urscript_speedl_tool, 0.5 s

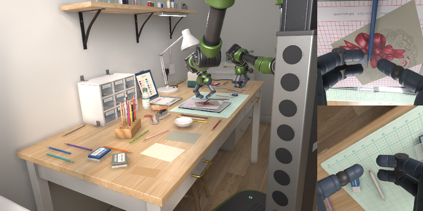R 491 368 1537, 0 100 0, -82 0 -57, 17, tips 0 -18 129, 12 17 130, -12 17 130. L 248 401 1457, 0 100 0, 84 0 -54, 17, tips 0 18 129, 12 -16 130, -12 -16 130. Base. Camera 1188, -2 28 96, 100 6 0

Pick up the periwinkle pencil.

speedl(in_tool([0.000, 0.000, 0.000, 0.00, 0.00, 0.00]), a=5) # right
rq_move(220) # right
set_thumb([0.000, 0.000, 0.000]) # right
set_index([0.000, 0.000, 0.000]) # right
set_middle([0.000, 0.000, 0.000]) # right
speedl(in_tool([0.000, -0.001, 0.026, 0.00, 0.01, 0.02]), a=5) # left
rq_move(220) # left
set_thumb([0.000, 0.000, 0.000]) # left
set_index([0.000, 0.000, 0.000]) # left
set_middle([0.000, 0.000, 0.000]) # left
set_base([0.000, 0.000, 0.000])
